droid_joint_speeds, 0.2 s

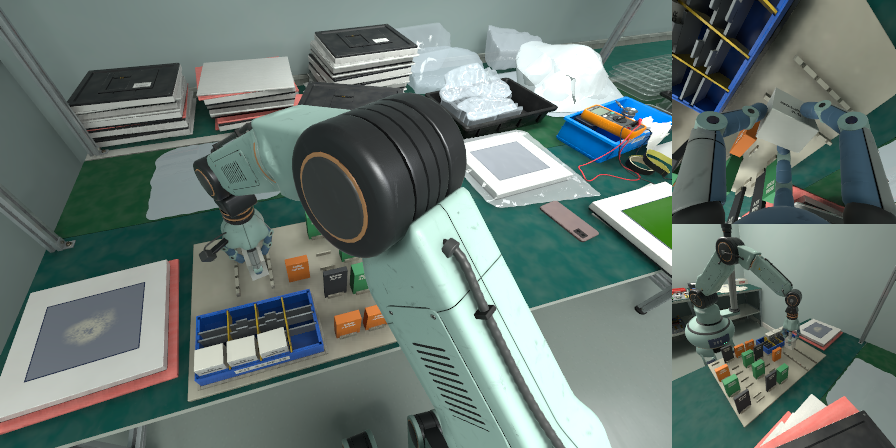R joints -28 33 83 -5 54 21, 482 266 862, 0 1 -100, 98 18 0, 43, tips 0 -30 146, 26 15 146, -25 14 146. Torso joints 191. Base. Camera 53 190 1437, 63 -17 -75, -26 -96 0

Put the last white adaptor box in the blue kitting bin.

[-0.03, -0.41, 0.61, -0.02, -0.17, -1.03, 0.80, 0.000, 0.000, 0.000, 0.000, 0.000, 0.000, 0.000, 0.000, 0.000, 0.000, 0.000, 0.000, 0.00]
